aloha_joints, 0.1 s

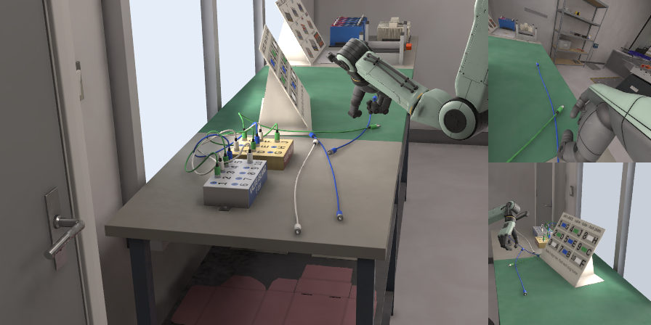R joints 31 7 108 -42 -103 96, 411 -361 65, 22 -22 -95, -70 -71 0, 15, tips 22 32 129, 23 81 131, 8 52 90, -13 48 80. Torso joints 733. Base. Camera 274 1637 673, 23 -91 -35, -97 -23 -4
[0.535, 0.116, 1.888, -0.726, -1.800, 1.674, 0.13, 0.022, 0.032, 0.129, 0.023, 0.081, 0.131, 0.008, 0.052, 0.090, -0.013, 0.048, 0.080, 0.733, 0.000, 0.000, 0.000]

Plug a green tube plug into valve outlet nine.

[0.521, 0.154, 1.817, -0.795, -1.889, 1.932, 0.13, 0.022, 0.032, 0.129, 0.023, 0.081, 0.131, 0.008, 0.052, 0.090, -0.013, 0.048, 0.080, 0.733, 0.000, 0.000, 0.000]
